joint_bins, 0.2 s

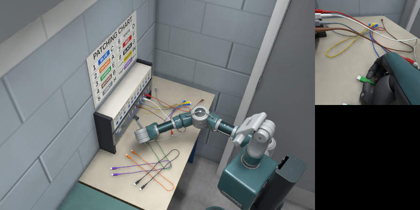R joints 86 -4 -103 58 -125 112 -6, 653 2 -3, 52 -20 -83, -26 -96 7, 0, tips 18 35 106, 19 56 108, 6 44 68, -10 40 60, -21 40 54. Torso joints 539. Base. Camera -102 791 1345, 46 -52 -72, -72 -69 4

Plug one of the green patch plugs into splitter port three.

130 128 129 129 129 129 128 0 129 132 125 129 124 125 128 128 127 128 129 127 128 128 127 128 128 128 128
